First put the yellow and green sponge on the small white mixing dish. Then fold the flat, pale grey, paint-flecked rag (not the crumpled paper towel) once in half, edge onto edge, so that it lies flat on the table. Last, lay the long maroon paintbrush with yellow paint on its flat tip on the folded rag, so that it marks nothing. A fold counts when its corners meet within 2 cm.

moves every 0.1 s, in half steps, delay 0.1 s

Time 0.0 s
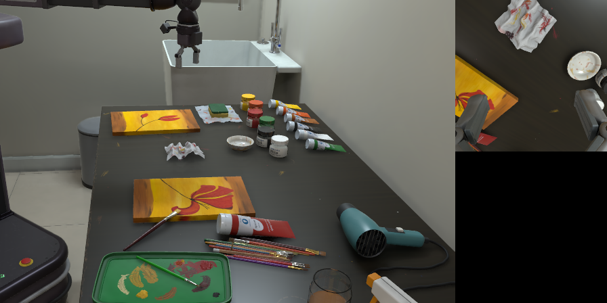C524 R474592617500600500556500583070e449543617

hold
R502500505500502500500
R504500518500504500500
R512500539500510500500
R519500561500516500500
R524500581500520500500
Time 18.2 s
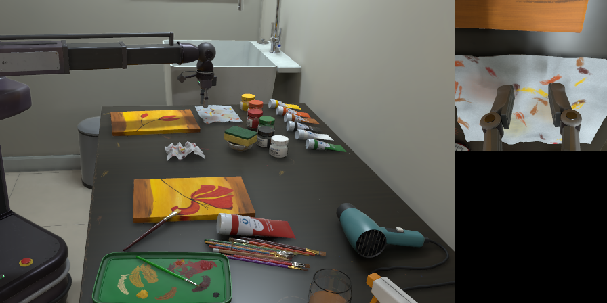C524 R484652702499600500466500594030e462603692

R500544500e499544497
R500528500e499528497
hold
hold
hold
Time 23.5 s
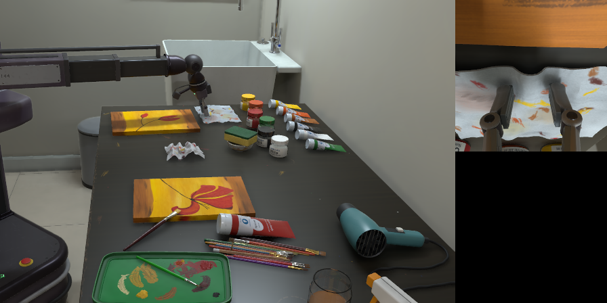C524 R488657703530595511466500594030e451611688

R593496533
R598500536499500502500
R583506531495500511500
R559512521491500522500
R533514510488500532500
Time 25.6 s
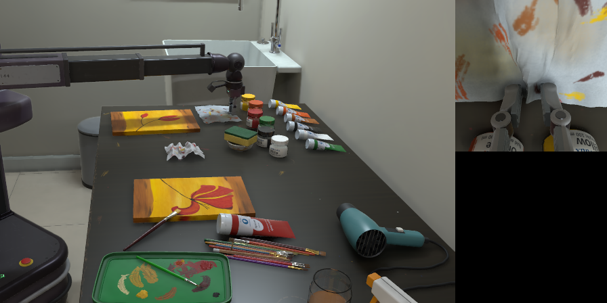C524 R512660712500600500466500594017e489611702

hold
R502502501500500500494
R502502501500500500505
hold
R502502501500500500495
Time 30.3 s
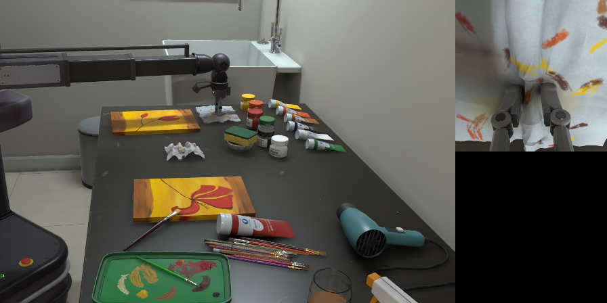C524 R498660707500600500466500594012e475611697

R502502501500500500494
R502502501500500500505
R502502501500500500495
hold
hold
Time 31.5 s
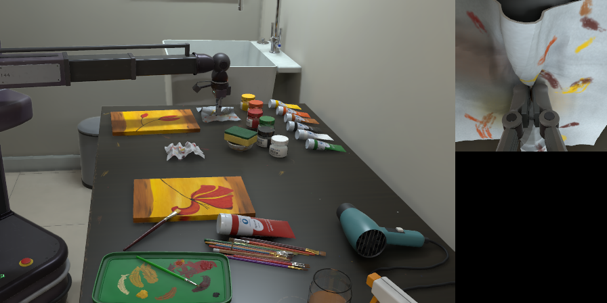C524 R498658707500600500466500594002e475608697

R500444500e500454500
R500442500e502456501
R500442500e500456500
R500446500e500456500
R500458500e502458501
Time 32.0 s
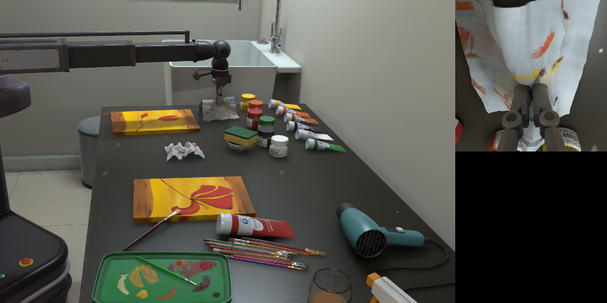C524 R498645707500600500466500594002e475595697

hold
hold
hold
hold
hold
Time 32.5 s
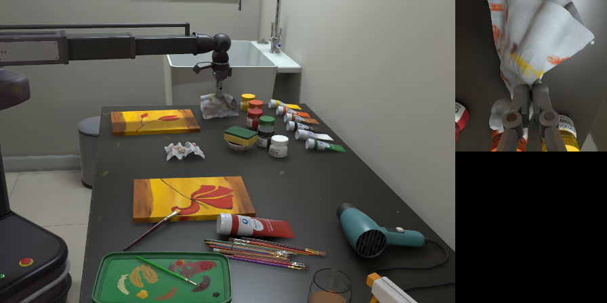C524 R498641707500600500466500594002e475592697

hold
hold
R503498490
R505500478
R507500459
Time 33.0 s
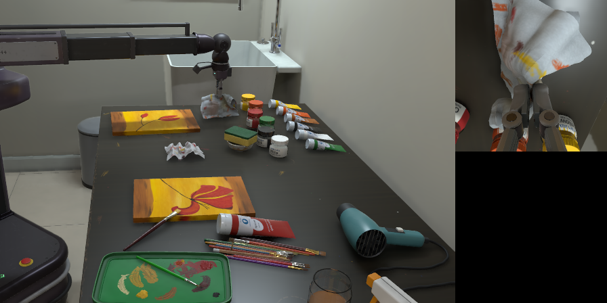C524 R499641706500600500466500594002e476592695

R511500443
R513498435
R514498433
R513500435
R511500438
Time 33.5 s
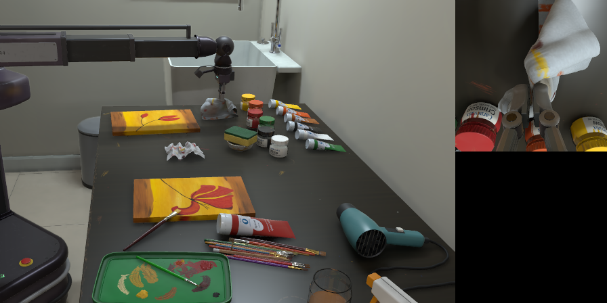C524 R502641690500600500466500594002e478592680

R508500453497500501500
R505500471
R503500486
hold
hold
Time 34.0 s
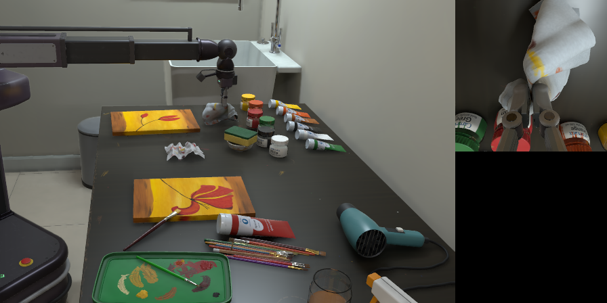C524 R503641681500600499466500594002e479592674

hold
hold
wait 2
R500504500
R500518500e500518500
R502532501e500532500
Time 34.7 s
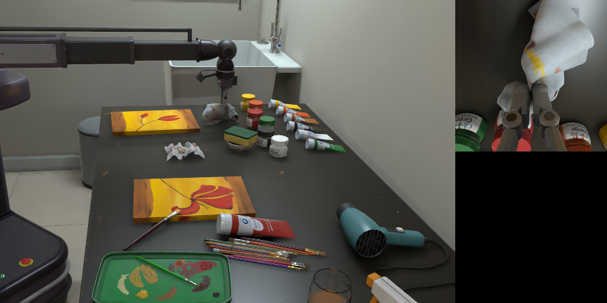C524 R503643681500600499466501594002e479594674

R502538501e500538500
R500530500e498530499
R498514499
hold
hold
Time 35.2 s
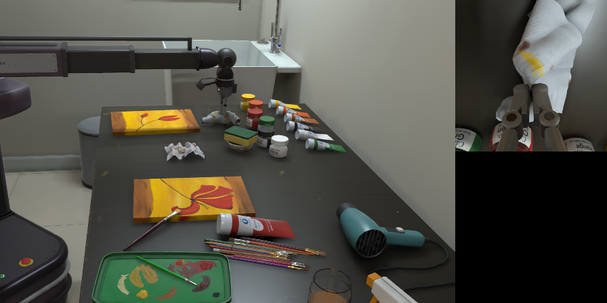C524 R503649681500600499466501594002e479600674

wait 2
R503500490
R507500477
R512500459503500499500
R513500448
R512500454
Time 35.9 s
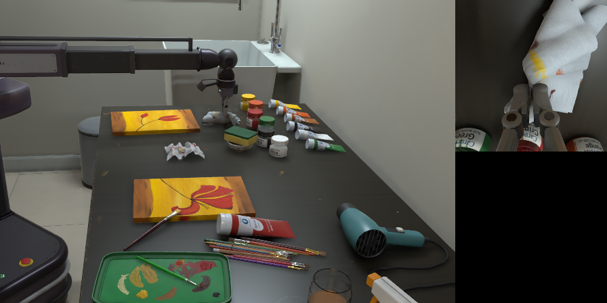C524 R505649674500600500466500594002e481600667

R508500470
R503500486
hold
hold
hold
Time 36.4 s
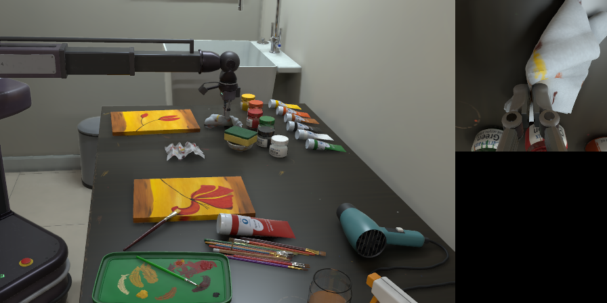C524 R506649669500600500466500594002e482600663

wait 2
R500504500
R500518500e500518500
R500532500e500532500
R502538501e500538500
R500532500e500532500
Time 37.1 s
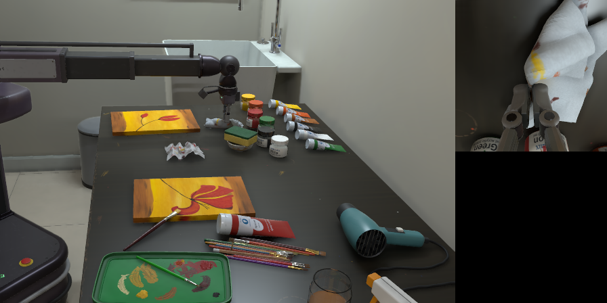C524 R506654669500600500466500594002e482606663

R500518500e500518500
hold
hold
hold
hold
R502500492
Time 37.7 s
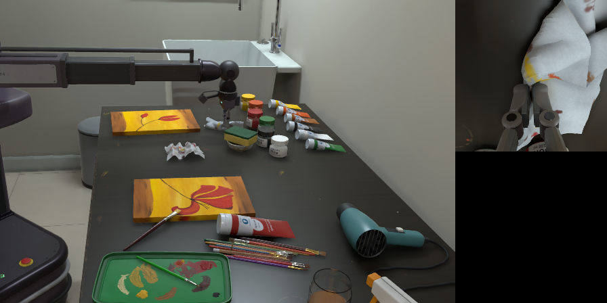C524 R506657669500600500466500594002e482608663

R505500482
R506500470
R507500463
R506500470
R506500479
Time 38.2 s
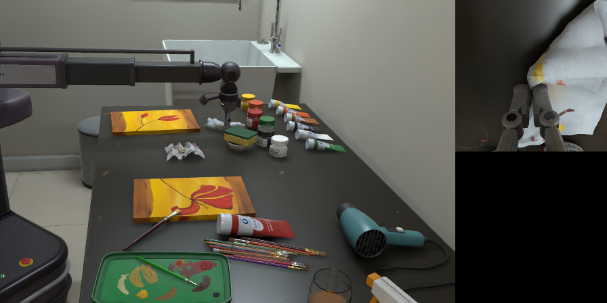C524 R508657662500600501466499594002e483608657

R503500490
hold
hold
R500500500
R500500500500500500524
hold
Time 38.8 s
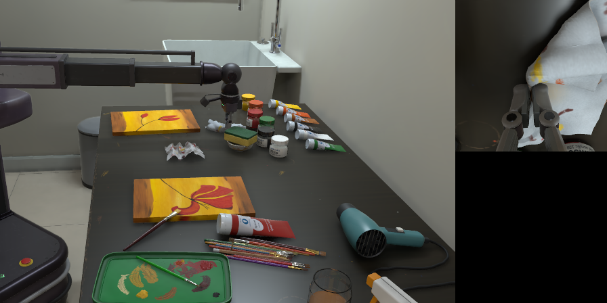C524 R508657660500600500466500594002e484608655

R500500500
hold
hold
hold
hold
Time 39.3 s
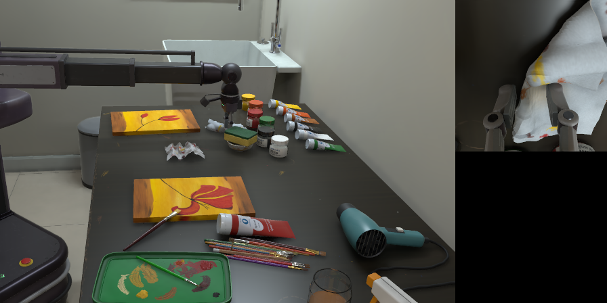C524 R508657660500600500466500594026e484608655

hold
R500496500
R500486500e500486500
R500476500e500476500
R500476500e500476500
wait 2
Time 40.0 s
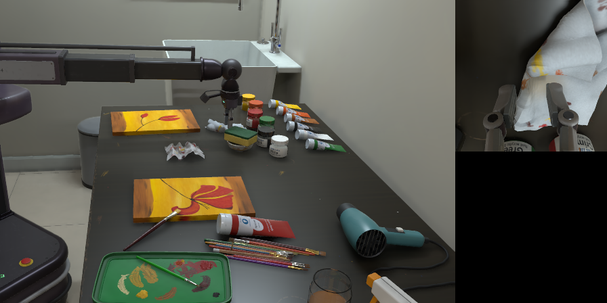C524 R508652660500600500466500594026e484604655

hold
hold
hold
R500494500e500494500
R500480500e500480500
R500466500e500466500
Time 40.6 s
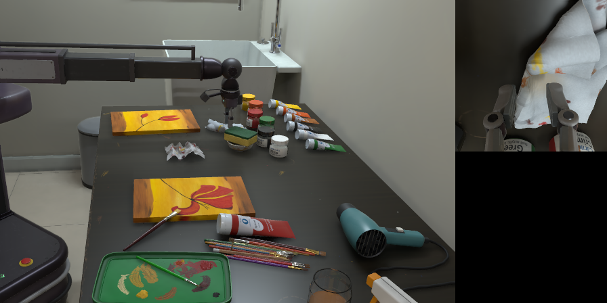C524 R508652660500600500466500594026e484602656

R500462500e500464500
R500472500e500472500
hold
hold
hold
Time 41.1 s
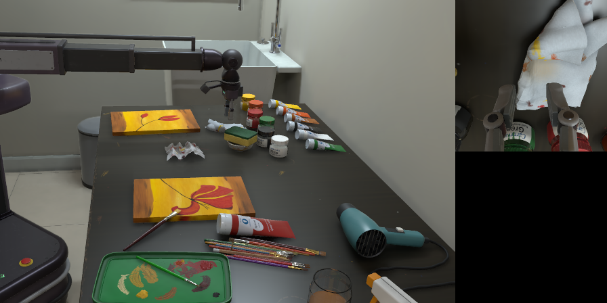C524 R508645660500600500466500594026e484596656

hold
R499500502500504500540
R498500504500508500540
R496500507500518500540
R495500511500526500539
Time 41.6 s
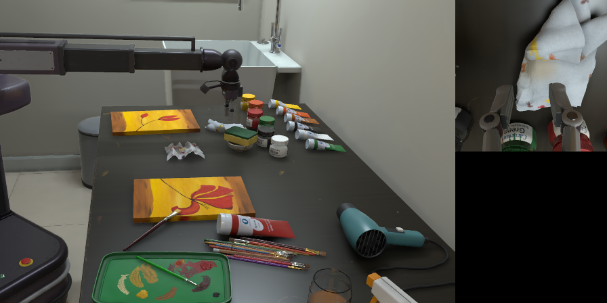C524 R508645661500600500473500596041e483596656

R492500516500532500500
R491500518500536500500
R491500518500536500500
R491500518500538500500
R491500518500538500500
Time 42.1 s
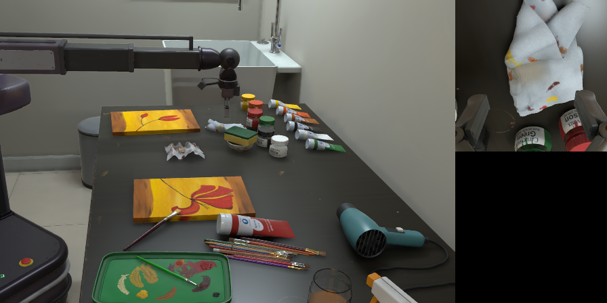C524 R505645666500600500506500600070e481596660

R491500518500538500500
R493500519500536500500
R493500519500536500500
R491500518500538500500
R492500516500538500500
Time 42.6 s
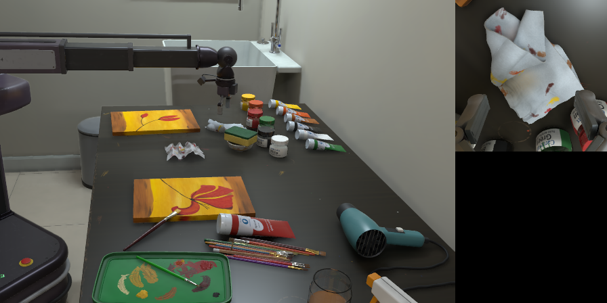C524 R503645671500600500540500592070e479596665

R491500518500538500500
R491500518500538500500
R491500518500538500500
R491500518500536500500
R491500518500536500500
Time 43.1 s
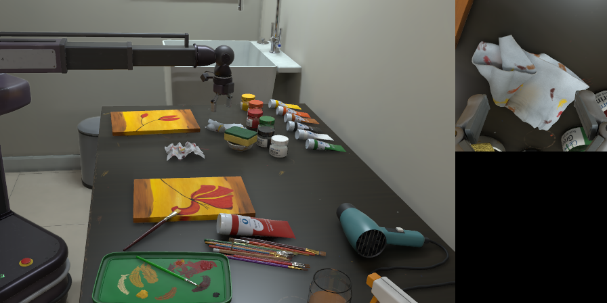C524 R501645676500600500570500572070e477596669

R493500519500538500500
R493500519500538500500
R491500518500536500500
R492500516500532500500
R494500513500528500500
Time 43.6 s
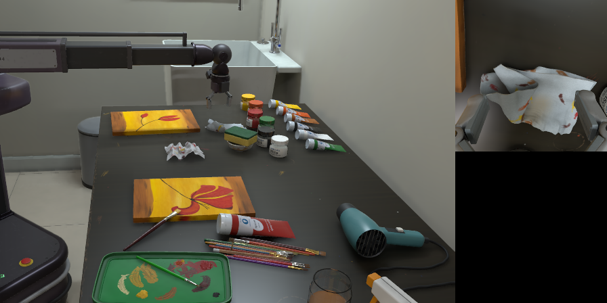C524 R498645681500600500590500544070e475596674

R496500509500522500500
R497500505500514500500
hold
hold
hold
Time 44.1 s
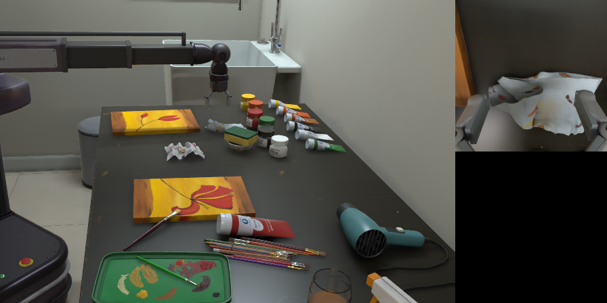C524 R498645682500600500594500534070e474596675

R500500500499502497460
R499500497496506494460
R497498496493510487460
R496498496490514484460
R494494495488520480466
R494492495486522475500
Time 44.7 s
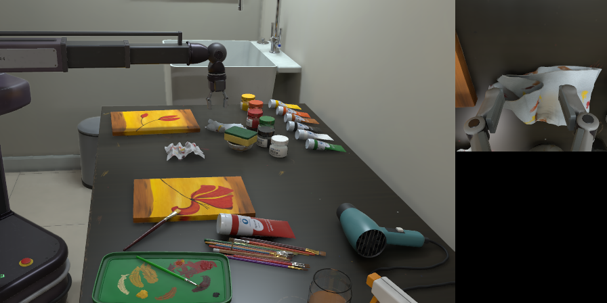C524 R497645681509599493596493525034e468596677

R492490494487522473500
R493488492487522473500
R495484493488522474500
R494482495489522472500
R495480493489522472500
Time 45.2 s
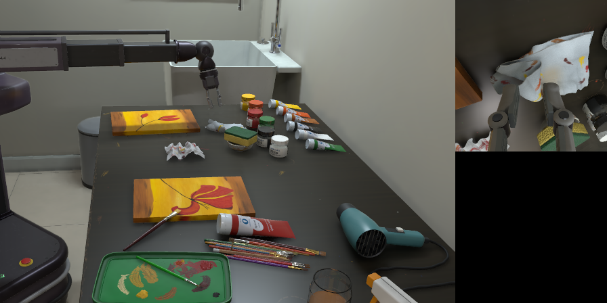C524 R495642679530593477595471507021e456596682

R495478493489522472500
R494474495490520470500
R493472492490520470500
R493470492493520470500
R495468493493518470500
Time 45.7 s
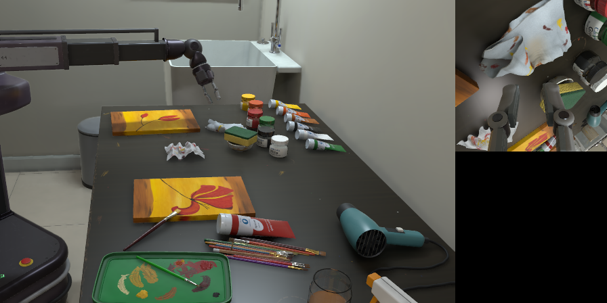C524 R494635677547579462584446492021e447596687

R494466495493518470500
R495464493494516468500
R496462491494516468500
R495462493494516468500
R494464495495514470500
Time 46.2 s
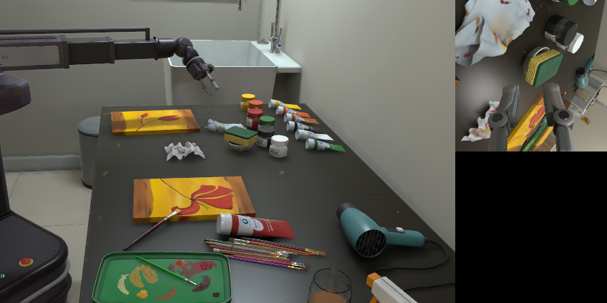C524 R492626675561560449562423484021e439596691

R494468495496510473500
R498476495496506480500
R499484497497504487500
hold
hold
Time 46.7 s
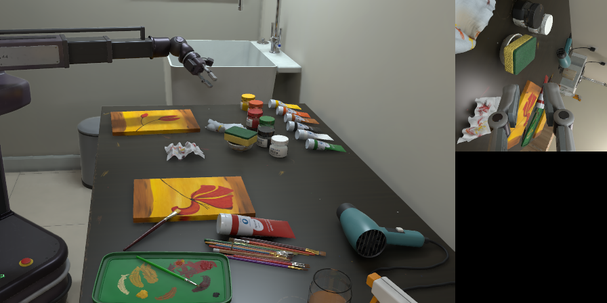C524 R491619674567547442546413482021e436596692

hold
R500504500
R500514500e500514500
R500528500e500528500
R500542500e503538499
